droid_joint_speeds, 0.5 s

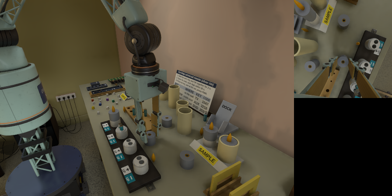R joints 53 55 93 0 32 -156, 539 -675 47, 0 0 -100, -98 -22 0, 45. Torso joints 154. Base. Camera 324 -1138 430, 38 82 -42, 89 -44 -6

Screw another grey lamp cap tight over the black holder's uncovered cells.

[0.01, -0.14, 0.08, 0.00, 0.06, -0.14, 0.76, 0.000, 0.000, 0.000, 0.000]
